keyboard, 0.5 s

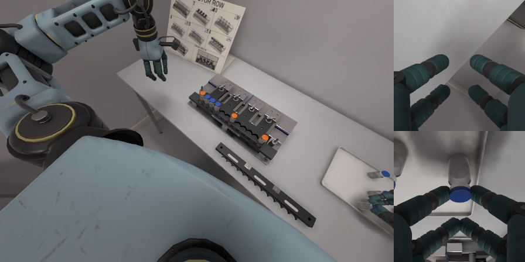R 576 483 -25, -34 88 32, -69 0 -73, 15, tips 18 -15 130, 19 17 131, -19 6 127, -19 -5 127. L -142 353 415, 0 100 0, -7 0 -100, 20, tips 19 18 131, 19 -18 131, -19 -18 131, -19 18 131. Base. Camera 548, 0 90 44, 100 0 0

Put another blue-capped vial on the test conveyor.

R> a75 r54 w55 x15 L> x1
